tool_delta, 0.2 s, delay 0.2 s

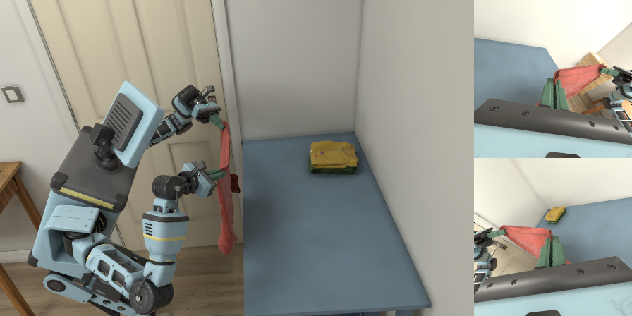R -136 771 1026, 66 34 67, 59 32 -74, 2. L -139 775 1327, 64 35 -68, -60 -32 -73, 3. Base. Camera 1157, -6 57 82, 99 11 0

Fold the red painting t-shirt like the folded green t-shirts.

R500500499500500500498 L500500500500500500497 B500500500
